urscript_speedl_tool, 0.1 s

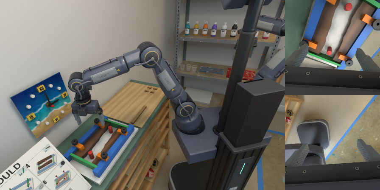R 629 455 1048, 0 100 0, 98 0 20, 110. L -289 540 590, 0 100 0, 99 0 -12, 108. Base. Camera 1591, -4 56 83, 100 7 0

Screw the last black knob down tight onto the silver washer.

speedl(in_tool([0.000, 0.000, 0.000, 0.00, 0.00, 0.00]), a=5) # right
rq_move(0) # right
speedl(in_tool([0.044, 0.116, -0.045, 0.00, 0.00, 0.00]), a=5) # left
rq_move(0) # left
set_base([0.000, 0.000, 0.00])
